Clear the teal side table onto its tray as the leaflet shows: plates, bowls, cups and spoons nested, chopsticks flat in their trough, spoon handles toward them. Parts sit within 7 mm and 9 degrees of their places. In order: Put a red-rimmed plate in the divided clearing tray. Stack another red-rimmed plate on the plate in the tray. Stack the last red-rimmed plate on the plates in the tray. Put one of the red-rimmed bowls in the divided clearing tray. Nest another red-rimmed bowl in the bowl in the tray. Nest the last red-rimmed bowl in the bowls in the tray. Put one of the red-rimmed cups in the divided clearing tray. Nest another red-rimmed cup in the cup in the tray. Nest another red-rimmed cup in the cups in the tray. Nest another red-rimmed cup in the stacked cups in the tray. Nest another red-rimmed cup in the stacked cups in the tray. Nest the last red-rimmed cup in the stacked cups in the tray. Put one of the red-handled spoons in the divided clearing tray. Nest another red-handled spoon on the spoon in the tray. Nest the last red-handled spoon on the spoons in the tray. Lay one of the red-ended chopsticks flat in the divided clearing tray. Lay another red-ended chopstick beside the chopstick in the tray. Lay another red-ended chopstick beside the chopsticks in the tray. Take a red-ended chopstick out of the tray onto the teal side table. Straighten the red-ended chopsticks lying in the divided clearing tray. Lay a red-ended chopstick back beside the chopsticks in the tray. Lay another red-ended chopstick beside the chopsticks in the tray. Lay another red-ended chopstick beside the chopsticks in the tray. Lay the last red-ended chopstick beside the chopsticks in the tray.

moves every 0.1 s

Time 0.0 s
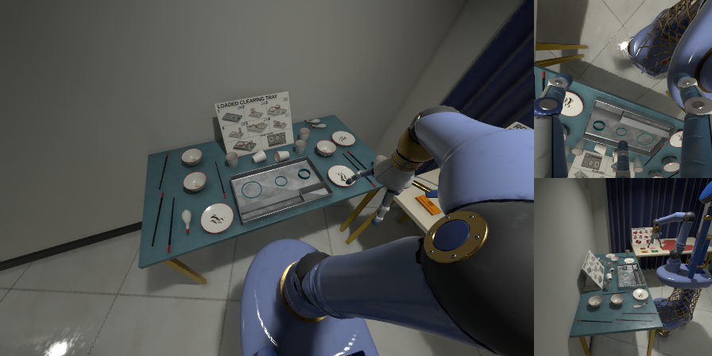C552 R583620323500600501403500478142t500418647i571541647m429541647e544538255

hold
R500497500
R500491500e500491500
R500483500e500482500
R500476500e500477500
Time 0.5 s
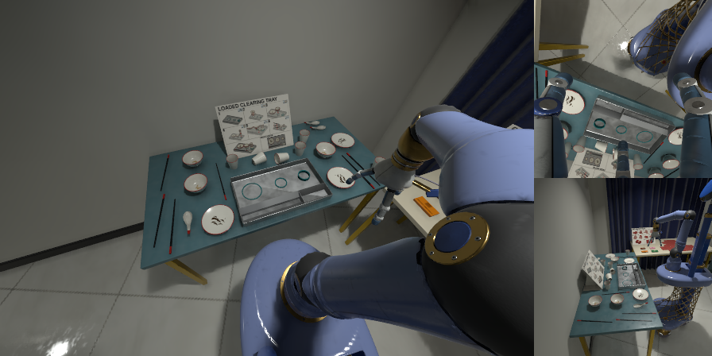C552 R583619323500600501403500477142t500418647i571541647m429541647e544539255

R500473500e500478499
R500475500e500479499
R500478500e500479500
R500481500e500479501
R500486500e500479502
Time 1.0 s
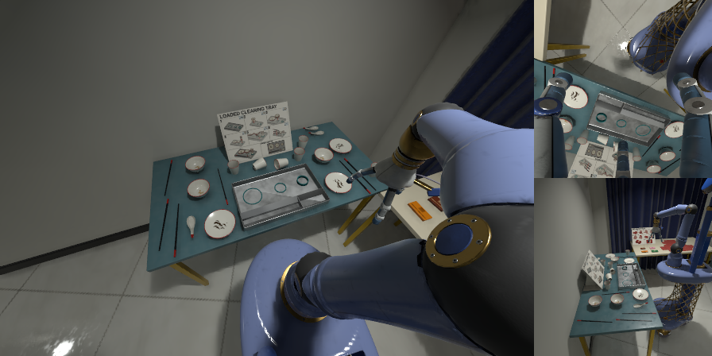C552 R583618323500600501403500478142t500418647i571541647m429541647e544539254

Re500487502
hold
R500499500
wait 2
R500500500
Rt500494497i505503497m495503497
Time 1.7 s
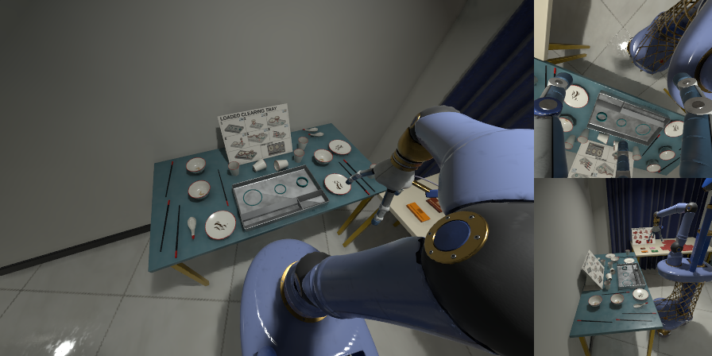C552 R583620323500600501403500478142t500418647i571541647m429541647e544538255

Rt500485491i513508492m486508492
Rt500477485i520512486m480512486
Rt500479484i520511485m480511485
Rm487507489
Ri507504494
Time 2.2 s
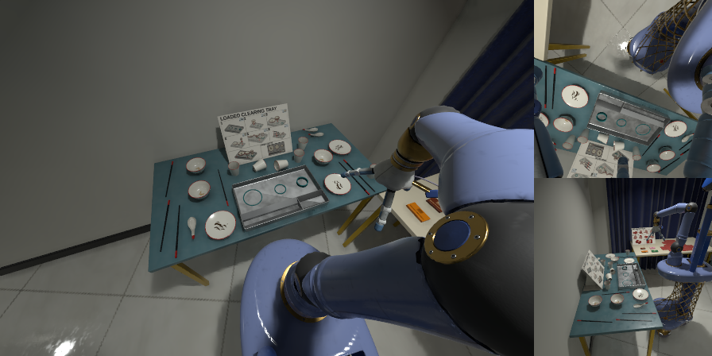C552 R583620323500600501403500478142t500392629i593554631m407554631e544538255

Rt500499498
hold
R498500502
R489500507500501500500
R478501514
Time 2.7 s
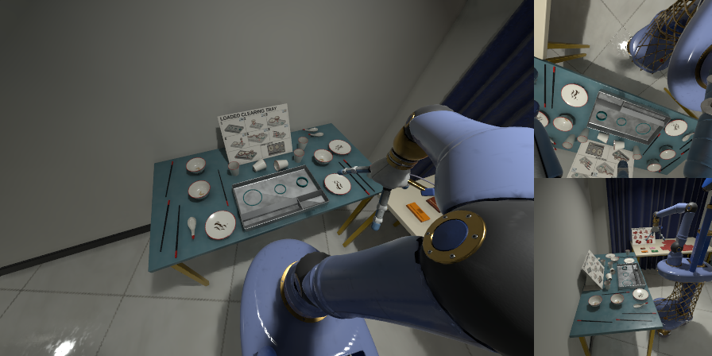C552 R580620325500600501402500478142t500391627i596556629m404555629e543538255

R466502522500502500500
R457503528500503500500t500504503i496498502m503498502
R449505531500504500500t500509508i491494506m509495506
R445507530501505500500t500512510i489494507m511494507
R442508527501506501500t500512510i490494507m510495507
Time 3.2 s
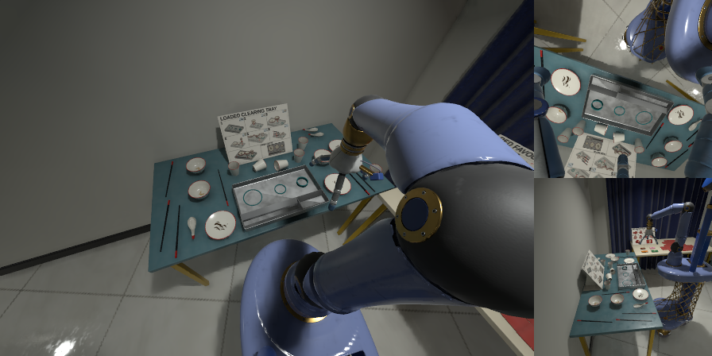C552 R558622338501600500401501484142t500399634i588551634m412550634e541537262

R441509525501506501500t500512509i490495508m510495508
R440512521500506501500t500507505i493496506m508496506
R439514518501507501500t500503501i494497503
R439515514501507501500t500501500i497498502
R438516512501506501500i497498502m502498502
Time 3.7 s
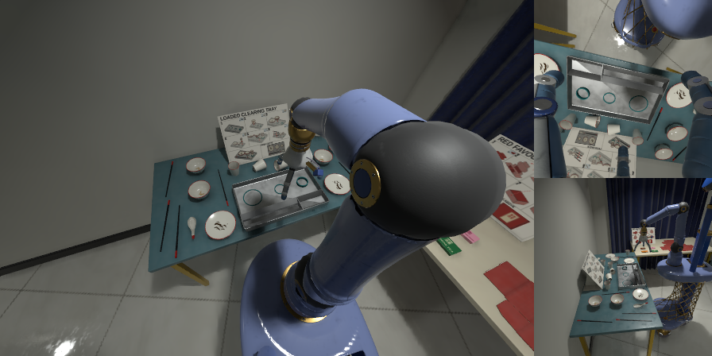C552 R523629349501600500400501497142t500410642i577545642m423545642e535536273

R438519510501506501500t500505502i492495504m508495504
R438521507501506502500t500500501i499500501m501499501
R440523503501506502500t500501500i499499500m502499501
R441525500501507501500t500500501i503501499m498501499
R441527497500507501500
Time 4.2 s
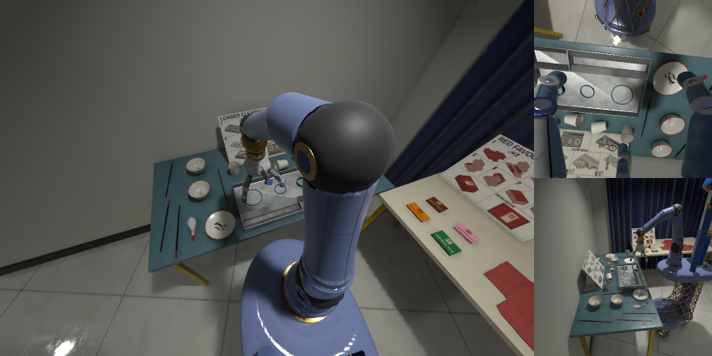C552 R491642350501600500400501509142t500412643i575543644m426543644e523538286

R443529496500506501500i501501500
R445533493501506501500
R447536491501506501500
R450539489501506501500
R454543489501507501500e461520514
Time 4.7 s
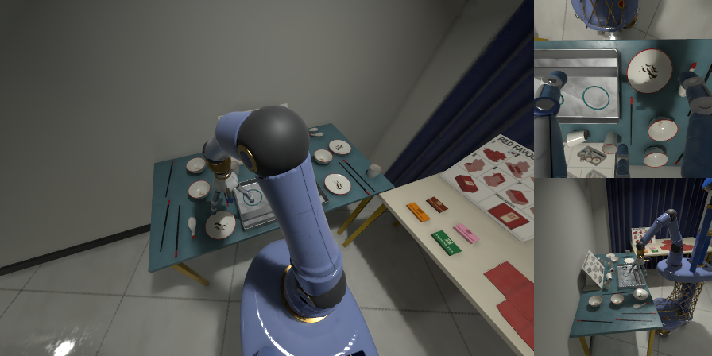C552 R464661346501600500402501520142t500413644i575544644m425543644e506546297

R459548489501507502500e460524512
R465552489501506502500
R474554491501504501500
R482552493500503501500
R489542496
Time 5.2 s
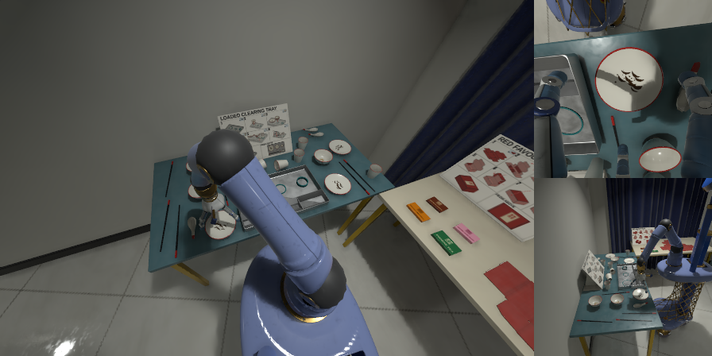C552 R449687340501600499404501529142t500413644i575544644m425543644e486560304

R494529498
R498514499501500501500
hold
R500500501
hold
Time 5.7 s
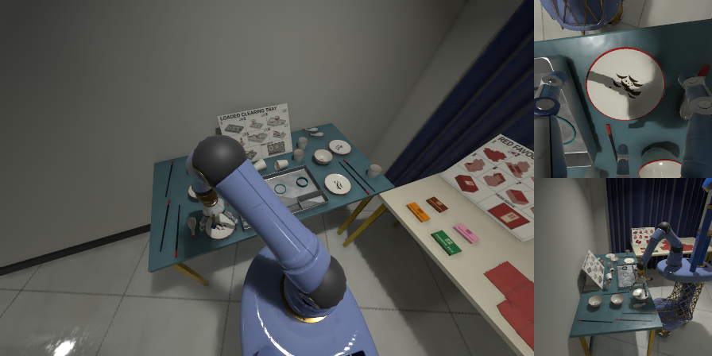C552 R447693340500600500404500529142t500413644i575544644m425543644e482565307

R500502500
R499510496
R497519494
R497524496
R499525498
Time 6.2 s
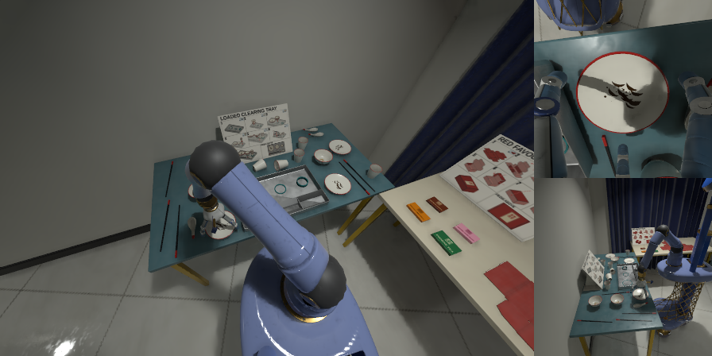C552 R447701339500600500404500529142t500413644i575544644m425543644e479569308

R500520500
R500514500
R500507499
hold
hold
Rt500506502i497498502m501499501
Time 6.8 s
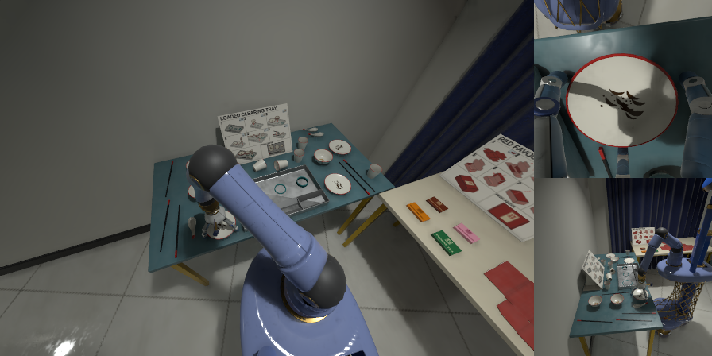C552 R446706338500600500404500529142t500413644i575544644m425543644e477574310

Rt500511503i492495503m506497503
Rt500513502i490494502m509495503
Rt500508501i492495501m509495502
Rt500492498i499499501m503498501
Rt500497501i491495504m509495504
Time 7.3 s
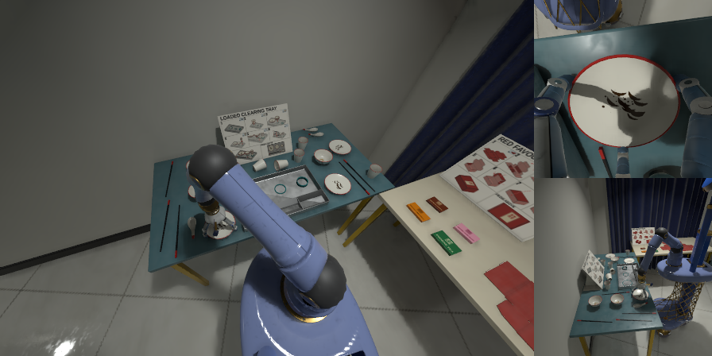C552 R446706338500600500404500529142t500422646i568539646m431540645e477574310

Rt500506503i484491505m515492505
Rt500512504i479489505m520489505
Ri481490504
hold
Ri482490504
hold
Rt500512503
R500498500
R501491501
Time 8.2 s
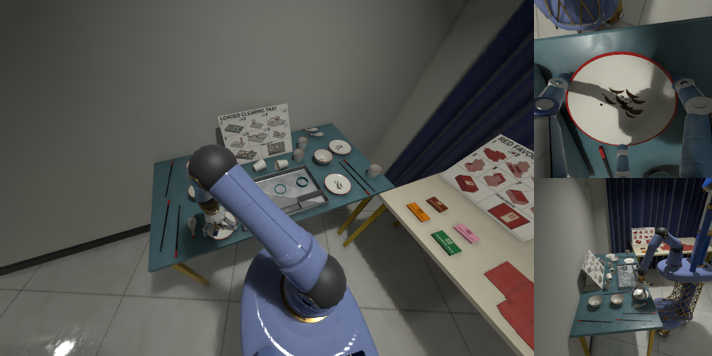C552 R446706338500600500404500529139t500419646i566537647m434537647e477573310

R502481503500499500500
R508469508500494500500
R514461516500490500500
R524461527500486499500
R532467536500483499500
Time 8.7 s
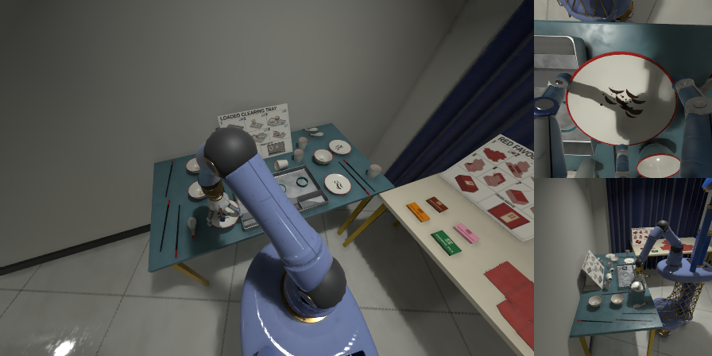C552 R454688347500600501401500513139t500419646i566537647m434537647e487563310

R537475542499481499500e530489516
R540482544499481499500
R541491545500482499500
R541499545500482499500i482489504m518491504
R538510542500483499500
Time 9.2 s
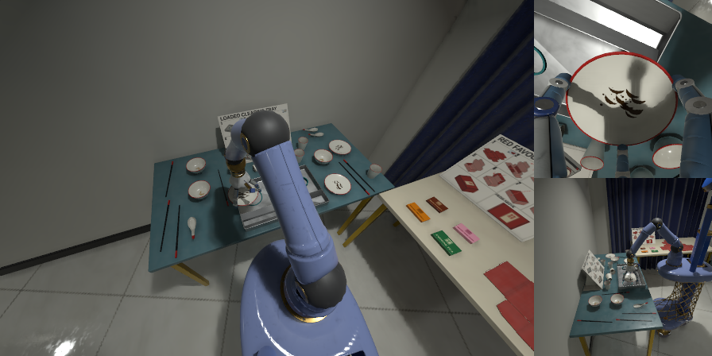C552 R475683371501600500402501479139t500419646i566537647m434537647e503562321

R532520536501485499500
R521524523501491500500
R510520511501496500500
R503511503
R501504501
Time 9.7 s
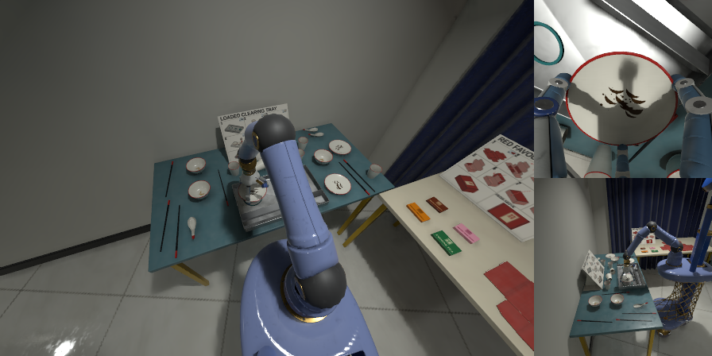C552 R483692380501600501406501467139t500419646i566537647m434537647e507569331

hold
hold
R497508497
R496517495
R497522496
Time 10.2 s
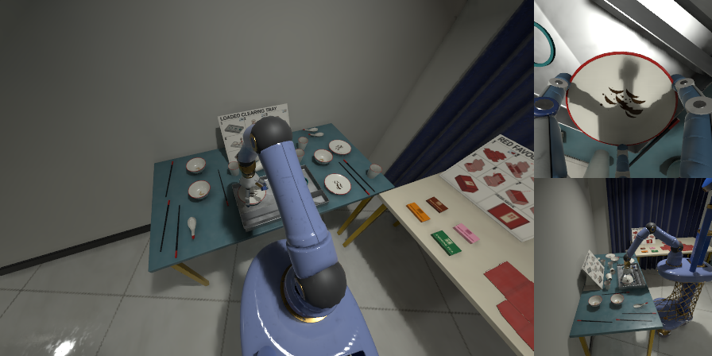C552 R482697379501600501405501467139t500419646i566537647m434537647e506571332

R499522498
R500519500501500500500
R500514500
R500507500
R500502500
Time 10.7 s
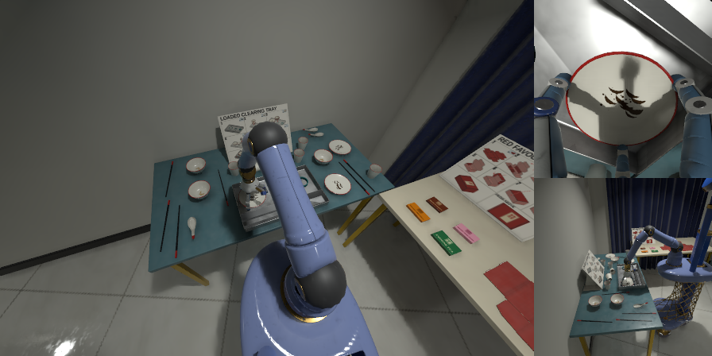C552 R482705379501600502405502467139t500419646i566537647m434537647e504577335

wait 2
Rt500506502i491494503m509496503
Rt500501500i500500501m500500501
Rt500499500i501501500m499500500
Rt500498500i501501500m499500500
Rt500498500i501500500m499501500
Rt500498499i502501500m498501500
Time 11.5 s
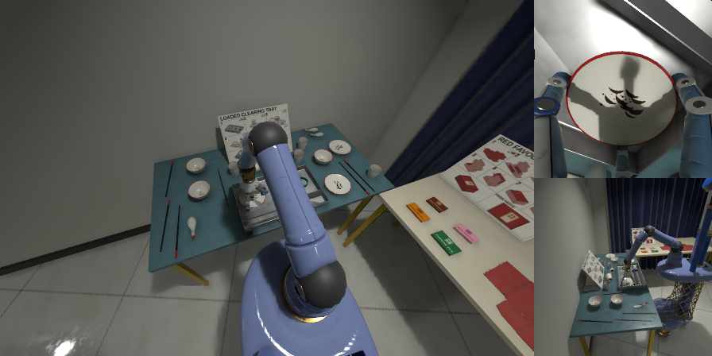C552 R482705379501600502405502467142t500416646i569538647m431539647e504577335

Rt500495497i506504497m494504497
Rt500497498m495504497
Ri504504497
Ri502502499m498502499
hold
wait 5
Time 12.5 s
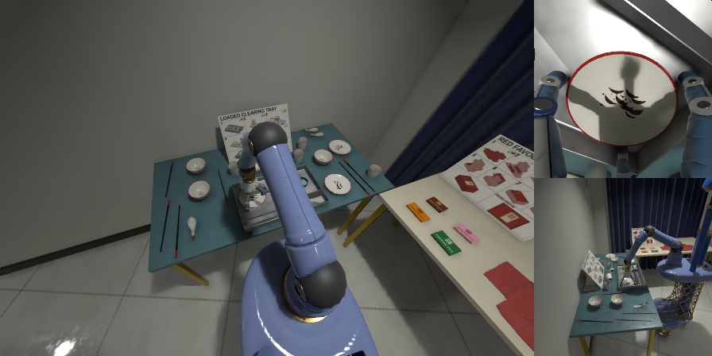C552 R482705379501600502405502467142t500413643i575543644m425543644e504577335

R500491500
R502482500
R510475501
R521473503499501500500
R537474506499503500500
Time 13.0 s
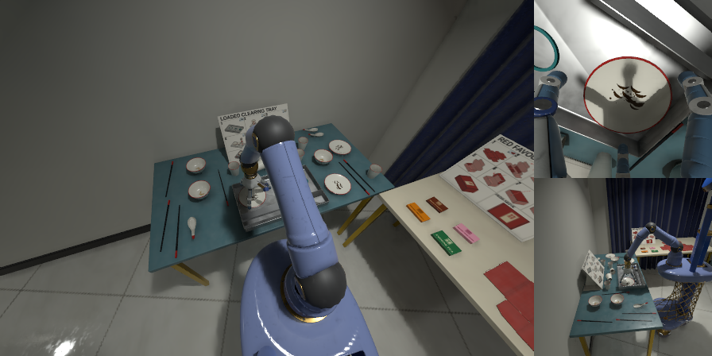C552 R486695379501600502405502468142t500413643i575543644m425543644e508570332

R550478508499506500500
R557483508499507500500
R558486509499507500500e530490498
R559489509500507500500e528493498
R559491509500507500500
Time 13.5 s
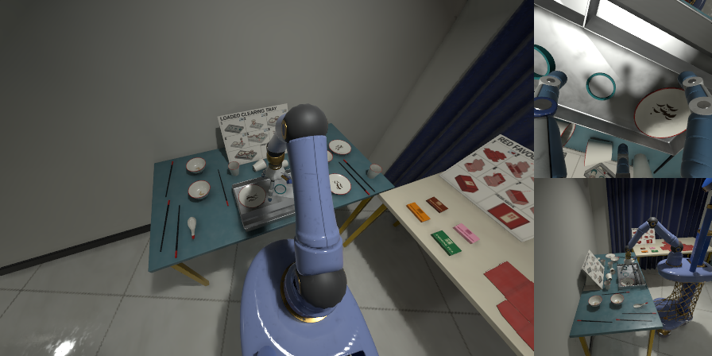C552 R515686384501600501402501479142t500413643i575543644m425543644e525563330

R560493509499507500500
R560495509499508500500
R560497509500508500500
R559497509500507500500
R560498508500507500500
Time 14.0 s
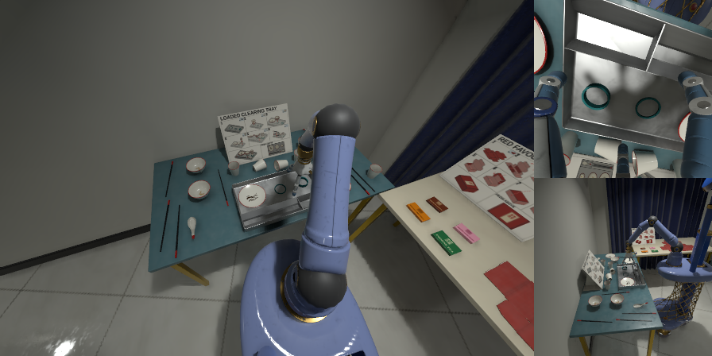C552 R547684389500600500400500492142t500413643i575543644m425543644e542564331

R560500509500507500500
R560502509500507499500
R559504509500507499500
R559507509500507500500
R558509509500507500500
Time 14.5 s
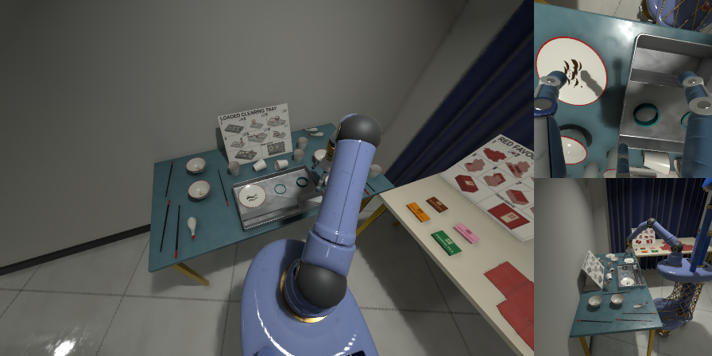C552 R579685394500600500400500505142t500413643i575543644m425543644e558573334

R555513509500506500500e525528509
R549516508501504499500
R535518505501502499500
R520516503
R508510502
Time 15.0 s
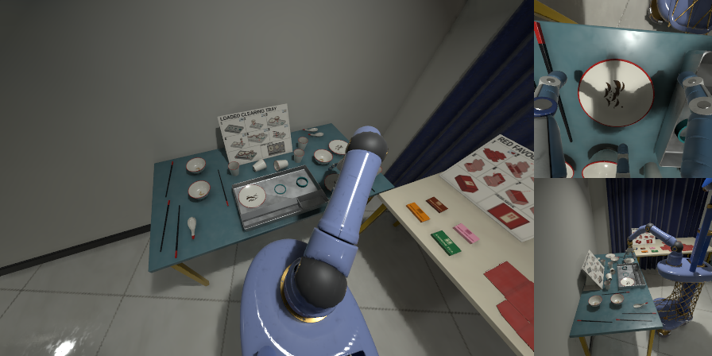C552 R600694397499600500401499512142t500413643i575543644m425543644e569587337

hold
R500500500
hold
R500501501
R500507506
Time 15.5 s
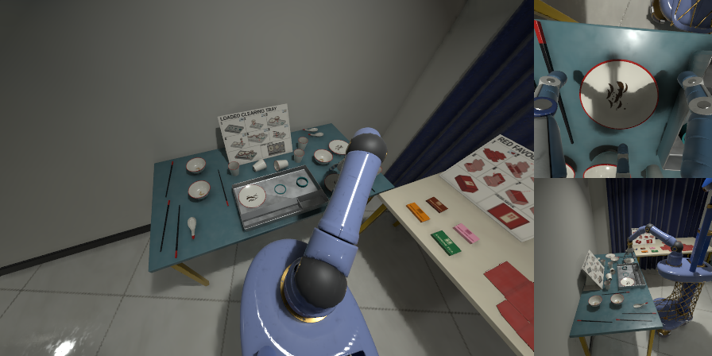C552 R601695398500600500401500512142t500413643i575543644m425543644e569588338

R501515511
R501521509
R500522504
R499518501
R500514500
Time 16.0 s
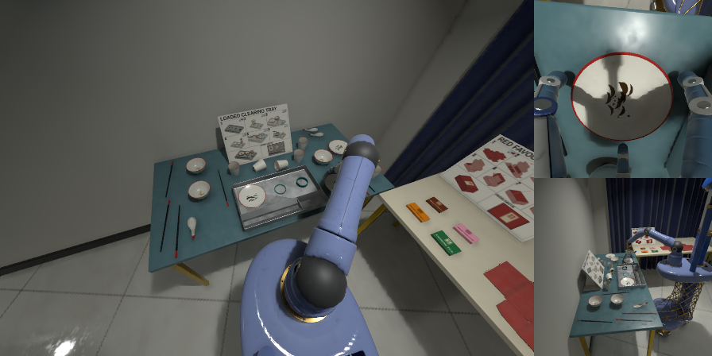C552 R601704401500600500401500512142t500413643i575543644m425543644e570597341

R500508500
hold
hold
Rt500505503i497498502m504498502
Rt500511503i492496502m509495502
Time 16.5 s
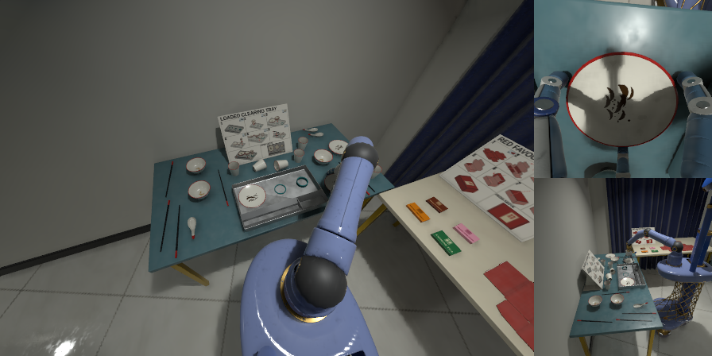C552 R601706401500600500401500512142t500415645i573542645m427542645e570598341

Rt500513502i489494502m511493502
Rt500509501i494496501m506496501
Rt500495500i497498502m503498502
Rt500500502i489493504m511494504
Rt500507503i482489505m518490505
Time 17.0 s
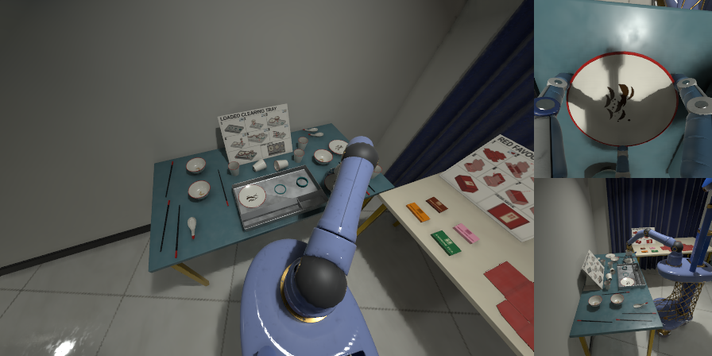C552 R601706401500600500401500512142t500419646i568539647m433538647e570598341

Rt500513504i481490505m519490504
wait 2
R499492499i482490504m516491503
R496483499m516491504
R486473498
R474468495500498500500
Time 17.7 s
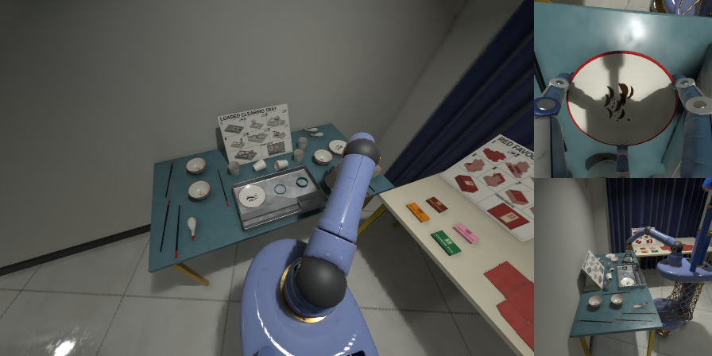C552 R599700401500600500401500512139t500419647i566538647m434536647e568592340

R461468493500496500500i483489504
R451472491499494500500
R446477490499493500500
R443481489499493500500
R442485489499493500500
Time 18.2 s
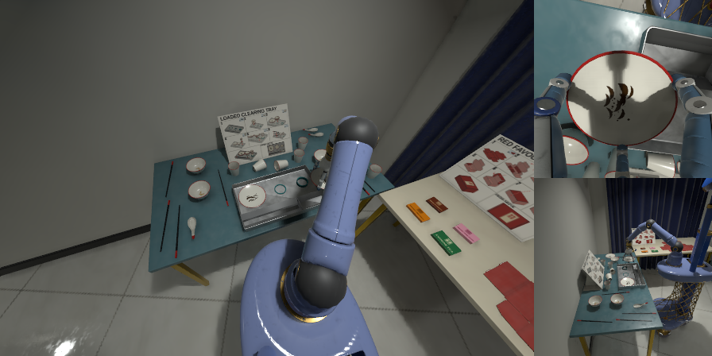C552 R574686396501600501400501501139t500419647i567537647m434536648e555573335

R441488489499493500500
R441490489499493501500t500514504i484489504m515490504
R440491490499493501500e468486492
R441493490499493500500e467489493
R440495489499493500500
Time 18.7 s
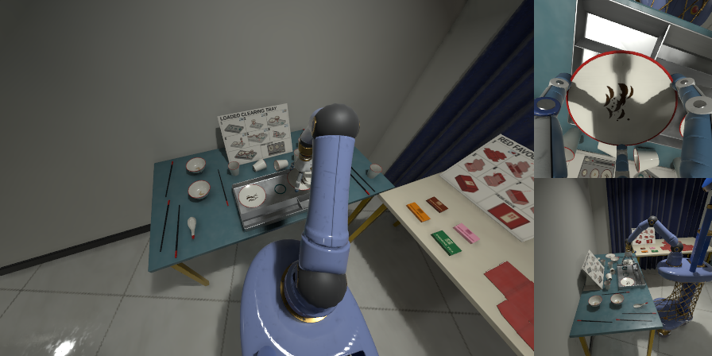C552 R542681390501600500401501488139t500419647i567537647m434536648e538563330

R440496489500494500500
R440498489500493500500
R440500490500493500500
R441502490499493500500i484488504m515491503
R441505489499493500500
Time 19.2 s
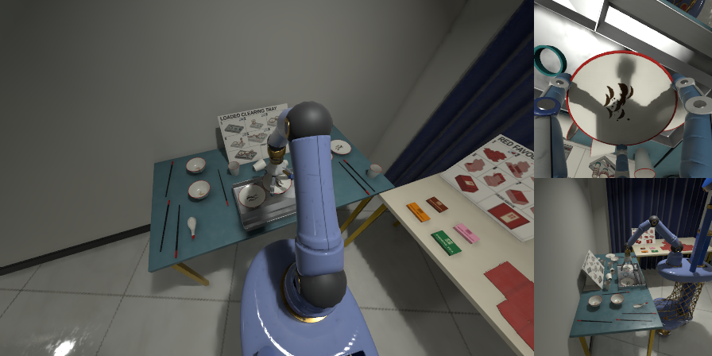C552 R510681384502600500403502476139t500419647i567537647m434536648e523561328

R441508489500493500500
R445512490500494501500
R452517491500496501500
R466518494
R480517496500499500500
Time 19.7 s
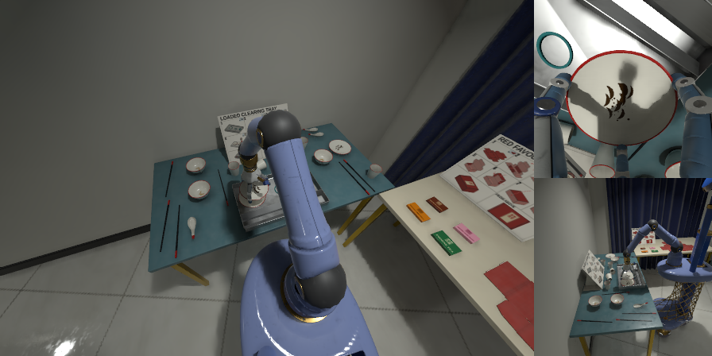C552 R484688379502600500405502468139t500419647i567536647m434536648e509567329

R492510499i485488504m514490503
R498503500
hold
hold
R500507500
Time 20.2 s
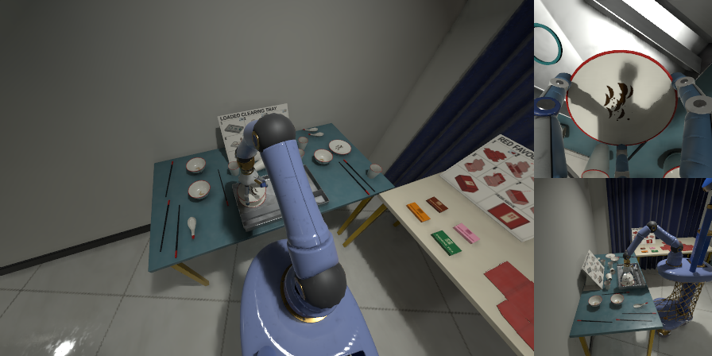C552 R482691379502600500406502467139t500419647i568536647m435535648e507569330

R499515500501500499500
R499519500
R500519500m513490503
R501515500
R501511500
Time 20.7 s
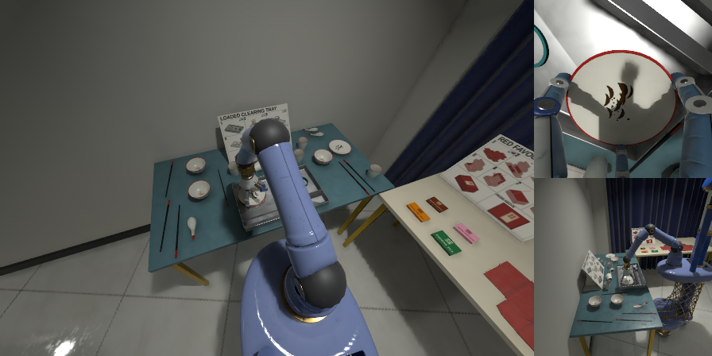C552 R481700379503600500406503467139t500419647i568536647m434535648e505574333

R500505500
Rt501510503i488491503m509493502
Rt500504501i496497501m503498501
Rt500499500i501500500m500500501
Rt500499500i501501500m499501500
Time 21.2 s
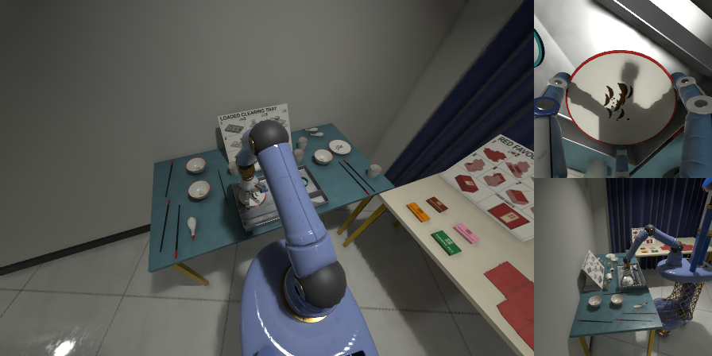C552 R481701379503600501406503467142t500417646i569536647m433536647e504575334

Rt500499500i502501500m499500500
Rt500498500m499501501
Rt500495497i505503498m494504498
Rt500497498i505505498m493505497
Ri504505498m495505497
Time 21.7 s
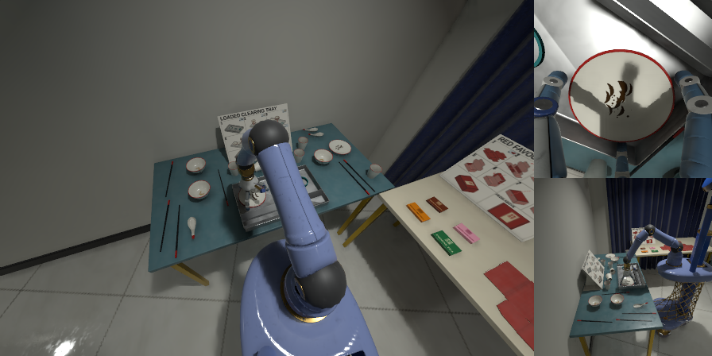C552 R481701379503600501406503467142t500413644i574541645m427540646e504575334

Rm497504498
Ri501502499
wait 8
R500501500
R500502500
R500503500
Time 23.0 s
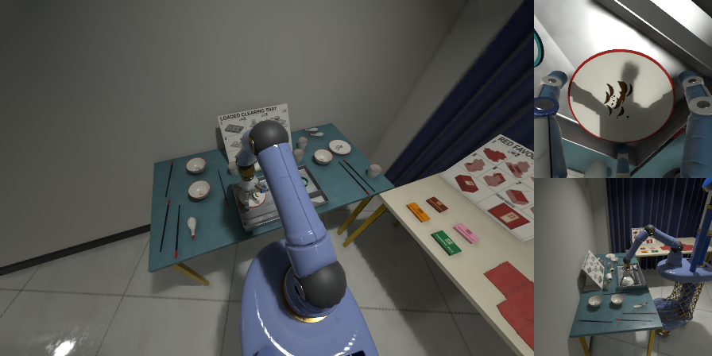C552 R481701379503600501406503467142t500413644i575543644m425543644e504575334

hold
R500502500
R500502500
hold
hold
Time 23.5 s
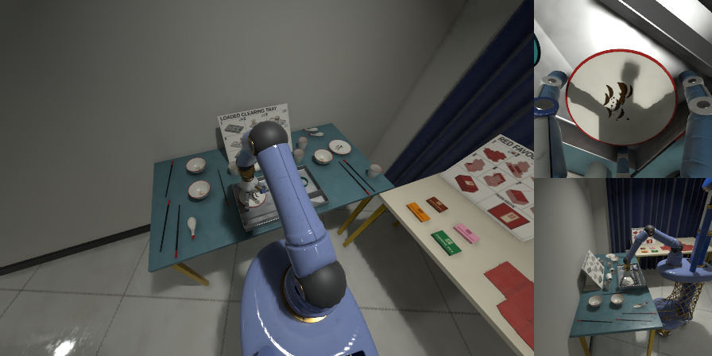C552 R481703379503600501406503467142t500413644i575543644m425543644e504576334

hold
R500491499
R502482500
R511476503
R523475507499501500500e514483493
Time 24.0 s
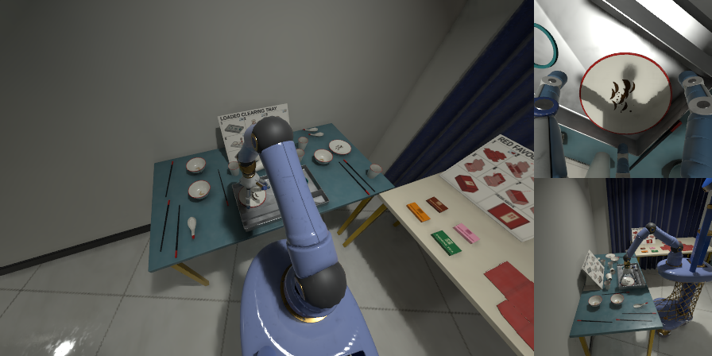C552 R483696379503600501406503467142t500413644i575543644m425543644e507572332

R538477511499504500500e521485496
R549480514500506500500
R556484515500506500500
R557487516499507500500
R557490516499507500500
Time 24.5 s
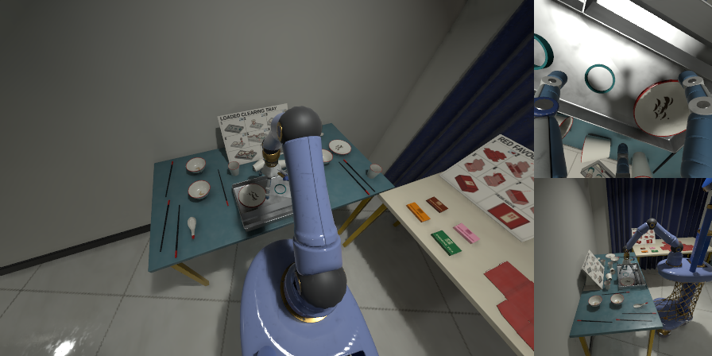C552 R511686387502600500403502478142t500413644i575543644m425543644e521566332

R557492516500507501500
R558493516500507501500
R558494517500507500500
R558495517500506500500
R558496516500506500500
